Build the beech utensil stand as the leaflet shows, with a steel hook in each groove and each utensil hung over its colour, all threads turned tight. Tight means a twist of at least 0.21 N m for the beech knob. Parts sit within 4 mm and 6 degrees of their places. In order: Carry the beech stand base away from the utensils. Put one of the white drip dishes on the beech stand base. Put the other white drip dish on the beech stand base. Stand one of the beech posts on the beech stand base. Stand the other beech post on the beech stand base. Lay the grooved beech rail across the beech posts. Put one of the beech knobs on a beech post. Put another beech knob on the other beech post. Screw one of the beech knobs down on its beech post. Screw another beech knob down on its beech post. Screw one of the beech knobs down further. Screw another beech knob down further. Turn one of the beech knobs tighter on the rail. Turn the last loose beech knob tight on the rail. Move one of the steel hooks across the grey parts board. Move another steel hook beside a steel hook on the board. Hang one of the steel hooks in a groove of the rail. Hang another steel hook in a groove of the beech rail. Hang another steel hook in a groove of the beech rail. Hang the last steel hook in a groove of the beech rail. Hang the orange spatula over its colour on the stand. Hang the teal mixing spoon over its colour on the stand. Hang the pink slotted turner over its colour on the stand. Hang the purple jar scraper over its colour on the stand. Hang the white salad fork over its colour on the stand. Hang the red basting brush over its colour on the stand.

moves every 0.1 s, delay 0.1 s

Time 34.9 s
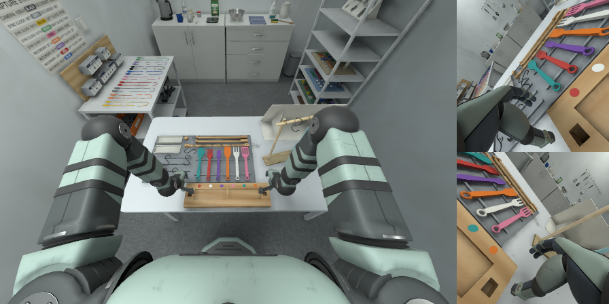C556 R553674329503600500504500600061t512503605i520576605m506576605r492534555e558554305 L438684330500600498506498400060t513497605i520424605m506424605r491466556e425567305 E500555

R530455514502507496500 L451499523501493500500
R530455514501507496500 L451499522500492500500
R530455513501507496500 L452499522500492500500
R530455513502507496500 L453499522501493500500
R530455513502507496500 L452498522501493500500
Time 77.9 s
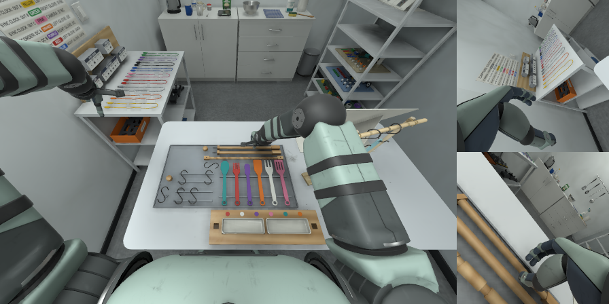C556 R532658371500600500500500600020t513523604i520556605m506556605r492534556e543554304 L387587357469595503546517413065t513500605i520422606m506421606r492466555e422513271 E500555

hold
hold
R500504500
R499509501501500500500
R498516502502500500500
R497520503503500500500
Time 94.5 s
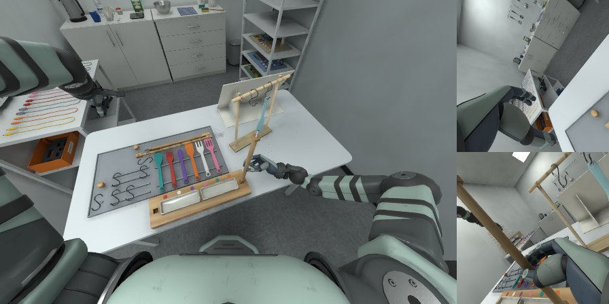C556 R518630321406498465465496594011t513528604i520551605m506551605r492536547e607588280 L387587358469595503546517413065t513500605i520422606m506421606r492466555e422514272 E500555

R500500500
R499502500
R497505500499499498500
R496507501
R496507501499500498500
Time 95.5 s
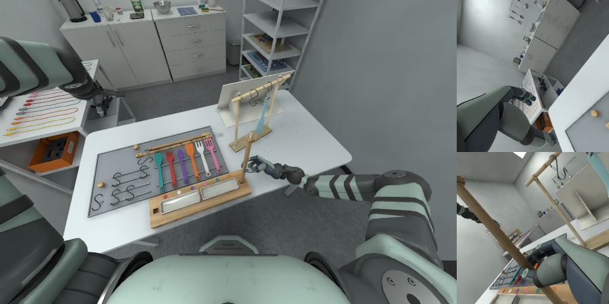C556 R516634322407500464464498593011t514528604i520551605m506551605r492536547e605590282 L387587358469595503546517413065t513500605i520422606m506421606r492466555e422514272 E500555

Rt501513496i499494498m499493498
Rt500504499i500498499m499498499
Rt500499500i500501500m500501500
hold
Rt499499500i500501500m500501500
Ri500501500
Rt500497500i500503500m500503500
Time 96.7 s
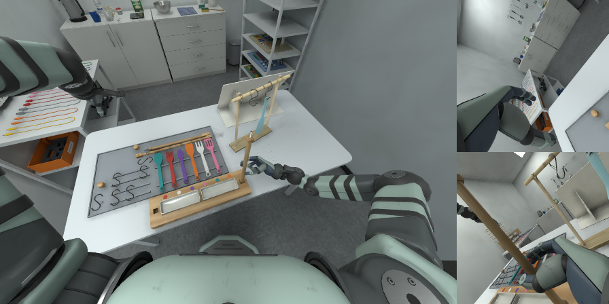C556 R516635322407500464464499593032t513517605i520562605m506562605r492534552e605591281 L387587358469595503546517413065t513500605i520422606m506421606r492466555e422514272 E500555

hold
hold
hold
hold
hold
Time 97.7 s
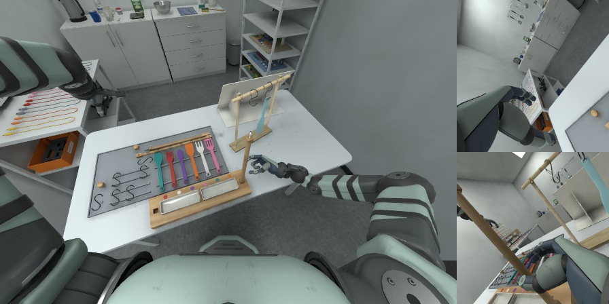C556 R523635324407501464464499593033t513516605i520562605m505563605r492533555e607590280 L387587358469595503546517413065t513500605i520422606m506421606r492466555e422514272 E500555

R514500504
hold
R502499500
hold
hold
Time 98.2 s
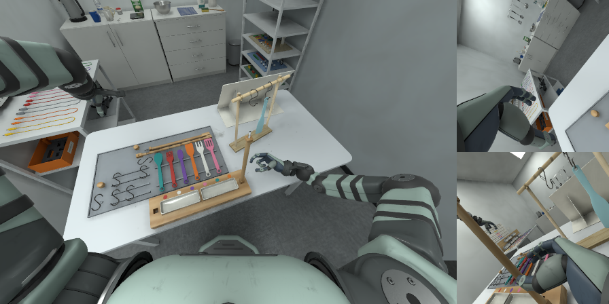C556 R527635326407500464464499593033t513516605i520562605m505563605r492533555e608590279 L387587358469595503546517413065t513500605i520422606m506421606r492466555e422514272 E500555

hold
hold
hold
hold
hold
hold
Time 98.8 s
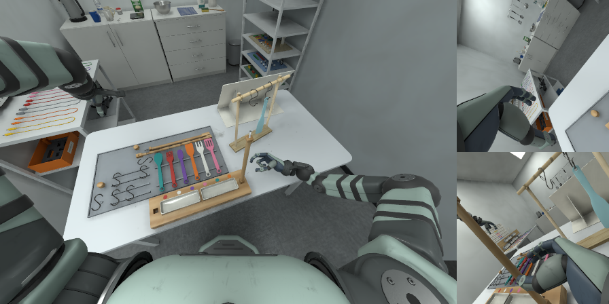C556 R527635326407500464464499593033t513516605i520562605m505563605r492533555e608590279 L387587358469595503546517413065t513500605i520422606m506421606r492466555e422514272 E500555

R500498499t500502500
R500493502501501496500t500505500i500497500m500496500
R500487505502502491500t500506500i500496500m500495500
R500479508503502486500t500505500i500496500m500495500
R501475510503503482500i500496500m500496500
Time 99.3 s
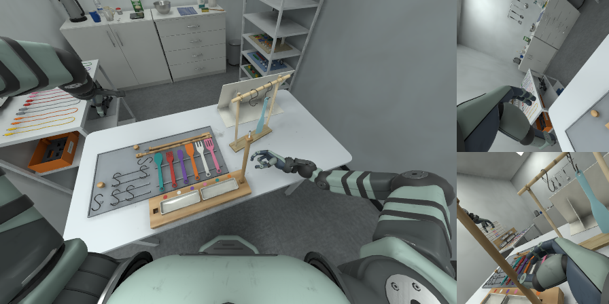C556 R527630328406512467467501594024t513522605i520559605m505558605r492533555e610581278 L387587358469595503546517413065t513500605i520422606m506421606r492466555e422514272 E500555

R501473511503503481500t500504499i499499500m500498499
R501473510503503481500t501509498i499497500m500496499r500501499
R500473510504503480500t499500500i500498500m500499500r500501500
R501472511504504480500t500504499i500498500m500498500e499466493
R500473511504503481500t499496501m500501501r500500501
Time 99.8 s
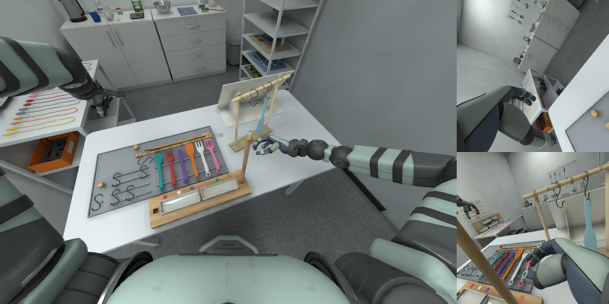C556 R528617335415545474474506596016t513526604i520555605m505555605r492534555e612560274 L387587358469595503546517413065t513500605i520422606m506421606r492466555e422514272 E500555

R500473511504503481500
R501473511503504481500
R500473512503504481500t500498500
R500473512504503480500
R499473511504503480500
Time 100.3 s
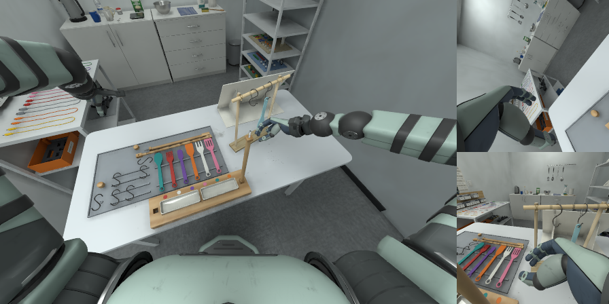C556 R529603342434574483483507598019t512524604i520555605m505556605r492534556e605540273 L387587358469595503546517413065t513500605i520422606m506421606r492466555e422514272 E500555

R499474511503504481500
R499474511503504481500
R499474511504503481500
R499474511504503481500
R500474511503503481500
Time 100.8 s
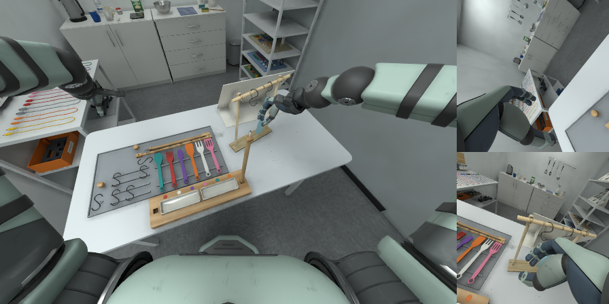C556 R529590348463593492492506600019t512523604i520555605m505556605r492534556e589522272 L387587358469595503546517413065t513500605i520422606m506421606r492466555e422514272 E500555

R500474512503504481500
R499474512504504481500
R499476511504503482500
R500480509503503485500
R500484507502502488500
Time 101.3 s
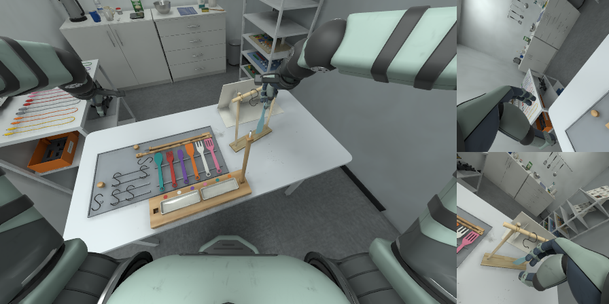C556 R530578355494600499500501600019t512523604i520555605m505556605r492534556e568511271 L387587358469595503546517413065t513500605i520422606m506421606r492466555e422514272 E500555

R501491503501501493500
hold
hold
hold
hold
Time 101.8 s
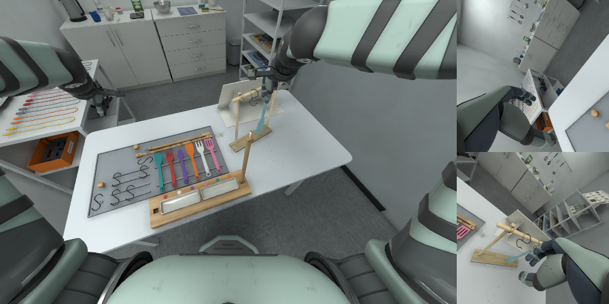C556 R530576356500600499501501600019t512523604i520555605m505556605r492534556e563510271 L387587358469595503546517413065t513500605i520422606m506421606r492466555e422514272 E500555

hold
R502501499
hold
hold
R501499498
hold
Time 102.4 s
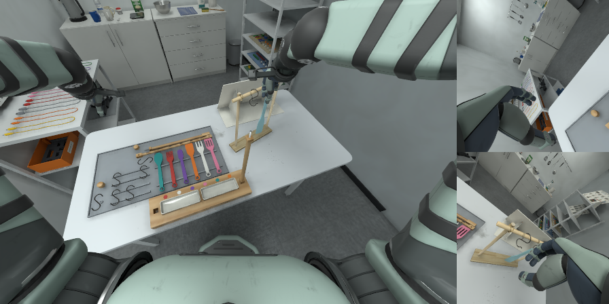C556 R530576356500600499501501600019t512523604i520555605m505556605r492534556e563510271 L387587358469595503546517413065t513500605i520422606m506421606r492466555e422514272 E500555

B501503504
B505513517
B510528534
B514542550
B516551561
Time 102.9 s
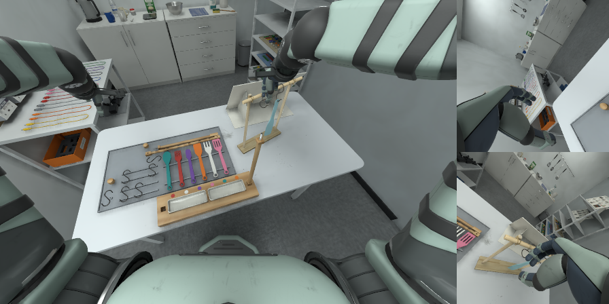C556 R529576356499600500501500600019t512523604i520555605m505556605r492534556e559511272 L386586358468595503546518413065t513500605i520422606m506421606r492466555e418514273 E500555

B517554565
R499498497 B517553564
B516546557
B512536546
B508523529
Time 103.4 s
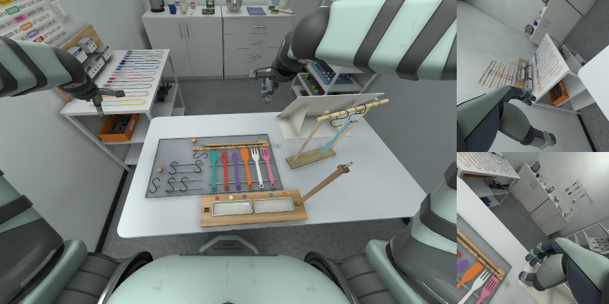C556 R531576355501600499501501600019t512523604i520555605m505556605r492534556e566510270 L388587357470595503546517413065t513500605i520422606m506421606r492466555e425513270 E500555

hold
hold
hold
hold
hold
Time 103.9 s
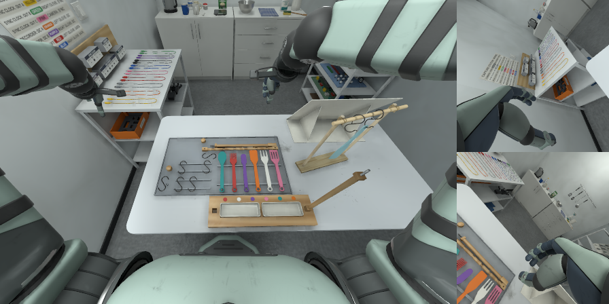C556 R530576356500600500501500600019t512523604i520555605m505556605r492534556e562510271 L387586358469595503545518413065t513500605i520422606m506421606r492466555e421513272 E500555

hold
hold
hold
hold
hold
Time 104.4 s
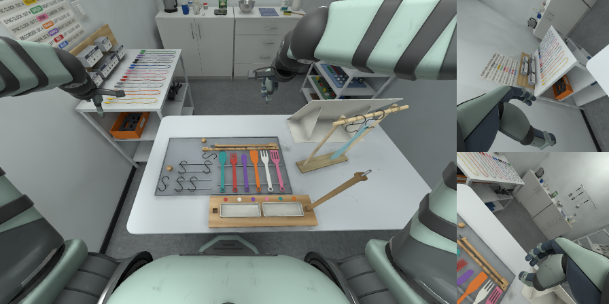C556 R530576356500600499501501600019t512523604i520555605m505556605r492534556e563510271 L387587358469595503546517413065t513500605i520422606m506421606r492466555e422514271 E500555

R501500499
R499506501
R499514503
R500527506
R500538510
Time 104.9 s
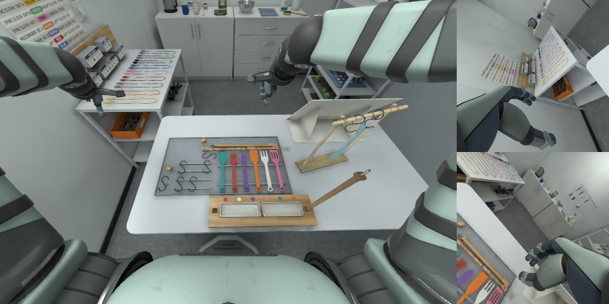C556 R530582358501600499501501600019t512523604i520555605m505556605r492534556e563512275 L387587358469595503546517413065t513500605i520422606m506421606r492466555e422514272 E500555

R500547513
R499550514
R499551514
R498552514501499501500
R498552513
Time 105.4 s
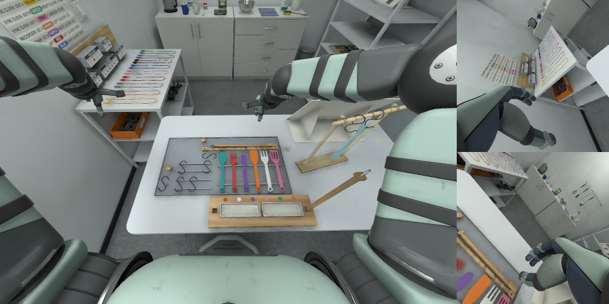C556 R529609366500600499500501600019t512523604i520555605m505556605r492534556e560525289 L387587358469595503546517413065t513500605i520422606m506421606r492466555e422514271 E500555

R499552513
R499552514
R499551515
R499552514
R499551514500499500500
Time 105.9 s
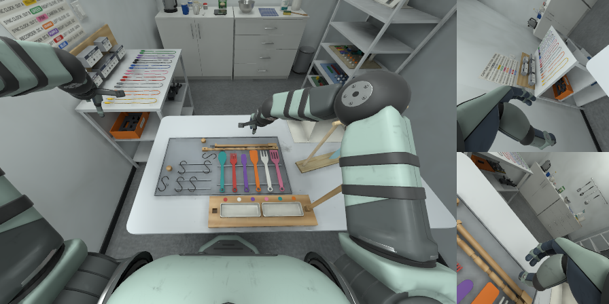C556 R528637374500600500500500600019t512523604i520555605m505556605r492534556e555544301 L387587357469595503546517413065t513500605i520422606m506421606r492466555e422513271 E500555

R499549513
R499543511
R499531508
R500519505
R500508501501500501500
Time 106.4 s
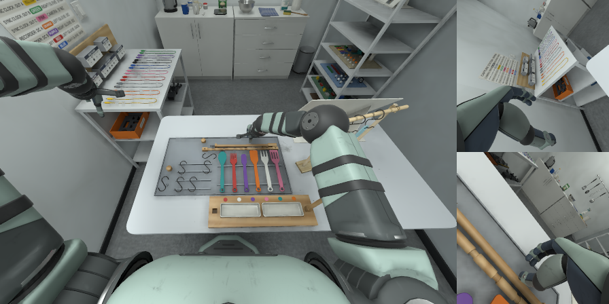C556 R528657380500600499499501600019t512523604i520555605m505556605r492534556e551563306 L387587357469595503546517413065t513500605i520422606m506421606r492466555e422513271 E500555

hold
hold
hold
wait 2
R500498499
hold
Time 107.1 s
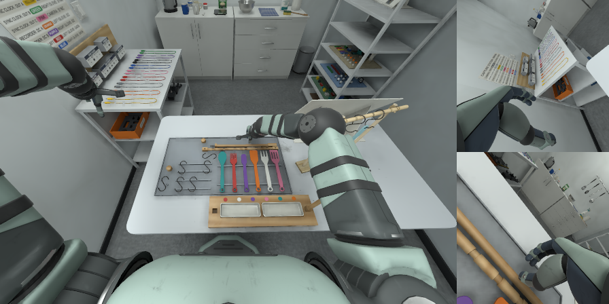C556 R528658380500600500499500600019t512523604i520555605m505556605r492534556e551563306 L387587357469595503546517413065t513500605i520422606m506421606r492466555e422513271 E500555

hold
R501499499
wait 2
R500505497
R500513496501500499500
R500522494
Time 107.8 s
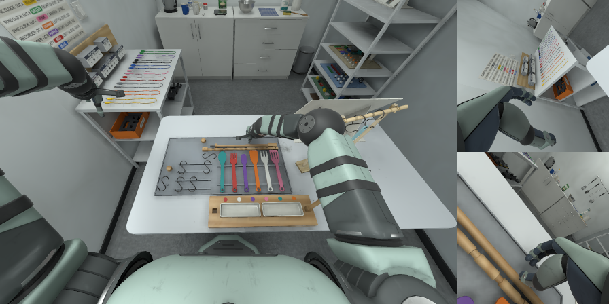C556 R527660380500600500499500600019t512523604i520555605m505556605r492534556e550565307 L387587357469595503546517413065t513500605i520422606m506421606r492466555e422513271 E500555

R500526494501501499500
R500523495501501499500
R500516497
Rt500496501
R501503498
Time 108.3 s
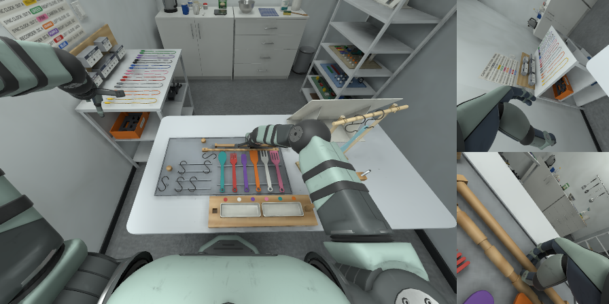C556 R527670379502600501500499600017t512526604i520555605m505555605r492534556e548572307 L387587357469595503546517413065t513500605i520422606m506421606r492466555e422514271 E500555

Rt500496501i500501500
Rt500495501
R501502498
R501499498t500494502m500501500
R501496498
R501496498t500494502
hold
Rt501498500
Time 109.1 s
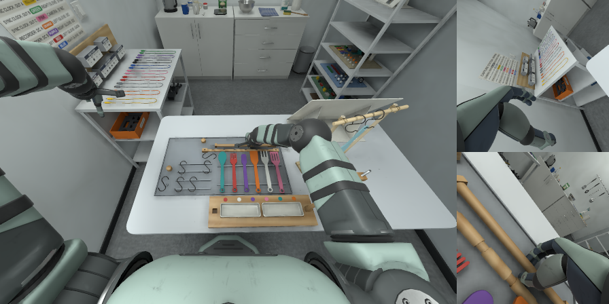C556 R527669378502600501500499600023t512521606i520556605m505556605r492534556e549571307 L387587357469595503546517413065t513500605i520422606m506421606r492466555e422513271 E500555

hold
Rt500500499
Rt500506499m500498500
Rt500508499i500496500m500495500
Rm500495500
Rt500506500m500494500
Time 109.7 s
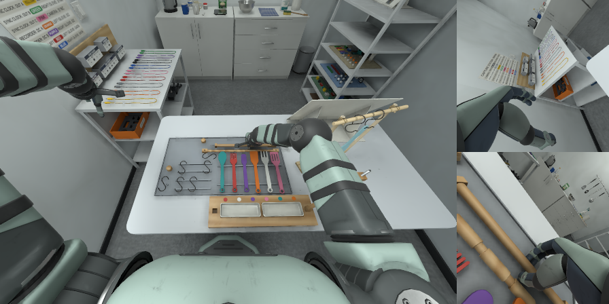C556 R527669378502600501500499600016t513525605i520554605m505554606r492534556e549571307 L387587357469595503546517413065t513500605i520422606m506421606r492466555e422513271 E500555

Rt500501500i500496500m500499500
Rt500500499i500498500
Rt500507498i500498499m500496498r500500499
Rt501514496i499496499m500493497r500500497
Rt502519494i499494498m499491496
Ri499493498
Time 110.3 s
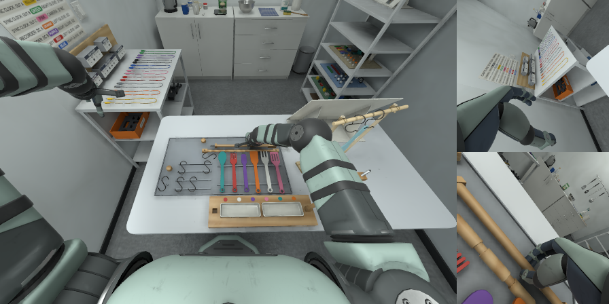C556 R527669378502600501500499600011t513528604i520552605m506552605r492534553e549571307 L387587357469595503546517413065t513500605i520422606m506421606r492466555e422513271 E500555

Ri499492497m499490496r500500498
Rr500500498
Rr500500498
R501498499
R501494499t501517494r500500498
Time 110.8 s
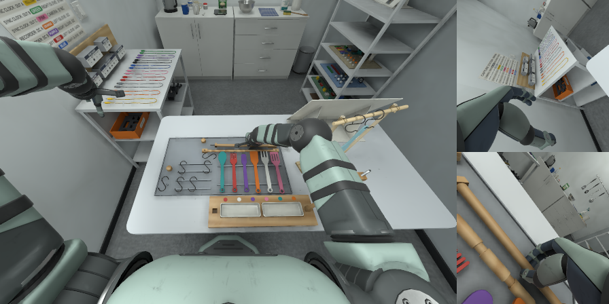C556 R527669378502600501500499600011t513528604i520551605m505551605r492534551e549571307 L387587357469595503546517413065t513500605i520422606m506421606r492466555e422513271 E500555

R501488499e503494500
R500479499e504486499
R501472498r500501498e505481499
R501467499
R501467499
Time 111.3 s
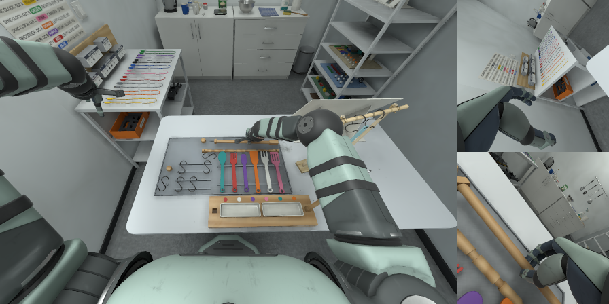C556 R527657378502600501500499600011t513528605i520551605m505551605r492535548e551562306 L387587357469595503546517413065t513500605i520422606m506421606r492466555e422513271 E500555

R500466499
R500466499r499501499
R501465499
R501467499
R501475499
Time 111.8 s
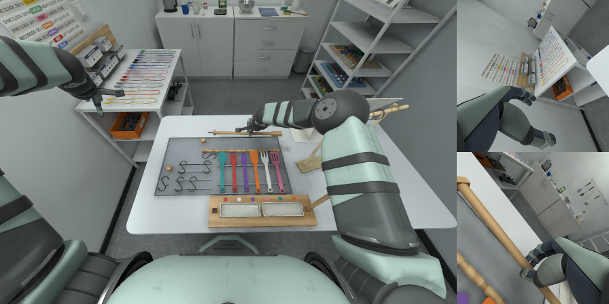C556 R527639378501600501500499600011t513528605i520551605m505551605r491536547e553548303 L387587357469595503546517413065t513500605i520422606m506421606r492466555e422513271 E500555

R501484499
R501492499
R501497499
hold
hold
B498503496
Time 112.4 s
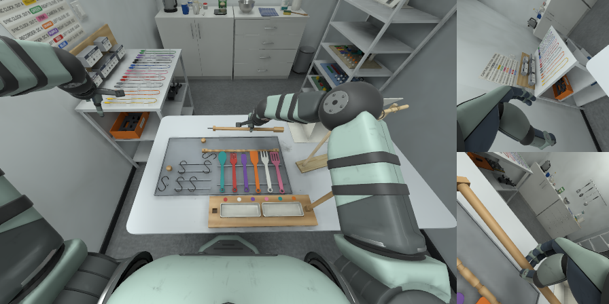C556 R527635378501600501500499600011t513528605i520551605m505551605r491536547e553546302 L387587357469595503546517413065t513500605i520422606m506421606r492466555e422513271 E500555

B491511483
B482523466
B474535450
B469543440
B467546434
